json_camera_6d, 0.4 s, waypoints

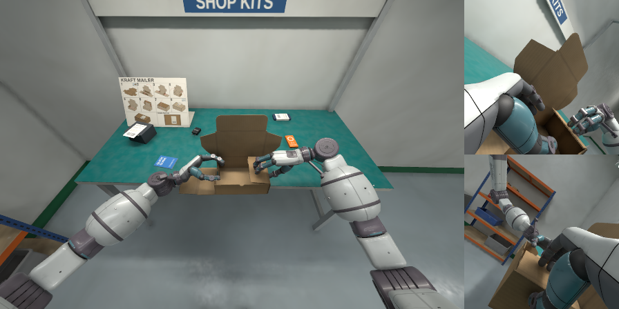R 144 80 686, -54 54 65, -84 -35 -41, 55, tips 22 20 153, 30 95 154, 6 96 154. L -62 71 697, 97 24 -1, -21 83 -52, 58, tips 26 -21 153, 30 -98 154, 7 -99 154. Base. Head 0 48. Camera 1453, 0 -67 -74
{"right": {"position": [0.144, 0.080, 0.686], "rotation": [-0.007, 0.769, -0.639, -0.844, -0.347, -0.409], "gripper": 0.055, "thumb": [0.022, 0.020, 0.153], "index": [0.030, 0.095, 0.154], "middle": [0.006, 0.096, 0.154]}, "left": {"position": [-0.062, 0.071, 0.697], "rotation": [0.113, -0.503, -0.857, -0.209, 0.831, -0.516], "gripper": 0.058, "thumb": [0.026, -0.021, 0.153], "index": [0.030, -0.098, 0.154], "middle": [0.007, -0.099, 0.154]}, "base": [0.000, 0.000, 0.000], "head": [0.000, 0.836]}

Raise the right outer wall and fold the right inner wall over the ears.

{"right": {"position": [0.139, 0.079, 0.708], "rotation": [-0.028, 0.848, -0.530, -0.960, -0.171, -0.222], "gripper": 0.054, "thumb": [0.021, 0.021, 0.154], "index": [0.030, 0.095, 0.154], "middle": [0.006, 0.095, 0.154]}, "left": {"position": [-0.062, 0.075, 0.702], "rotation": [0.108, -0.513, -0.852, -0.212, 0.825, -0.524], "gripper": 0.061, "thumb": [0.021, -0.017, 0.153], "index": [0.030, -0.098, 0.154], "middle": [0.006, -0.099, 0.154]}, "base": [0.000, 0.000, 0.000], "head": [0.000, 0.834]}
